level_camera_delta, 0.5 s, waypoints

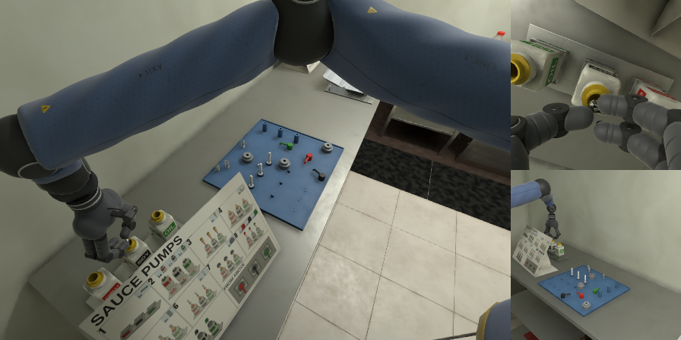R -335 581 283, -1 100 0, -23 0 -97, 1, tips 0 -14 159, 15 10 161, -15 9 159. Base. Camera 729, 0 74 67, 100 -1 0

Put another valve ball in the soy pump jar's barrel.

R500500500500500500506t500496500i500502500m500503500 B500500500
